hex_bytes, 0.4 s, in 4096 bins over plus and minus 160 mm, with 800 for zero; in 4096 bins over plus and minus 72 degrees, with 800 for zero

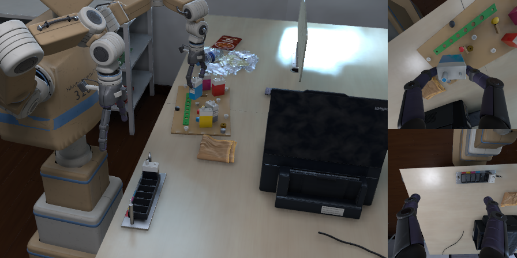R -198 708 1073, 0 100 0, 25 0 97, 126, tips 0 -74 146, 0 74 147. L 29 913 1756, 1 100 1, 58 -1 81, 48, tips 0 31 146, 0 -33 147. Base. Camera 1094, 1 55 84, 100 -2 0

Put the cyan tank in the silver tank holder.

8008008008008008000008008008008008008006B739D7D380280A98CBD8800800800800800800800800800
